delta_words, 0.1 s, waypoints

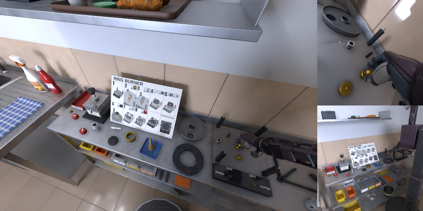R 428 628 287, 0 100 0, -16 0 99, 11, tips 11 26 104, 20 50 105, 5 51 105, -9 36 47, -18 35 43. Base. Camera 681, 0 74 67, 100 0 0

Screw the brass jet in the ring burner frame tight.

R up 1 cw 32 close 11t504517494i498494498m500492497r501500500l500500500 B500500500
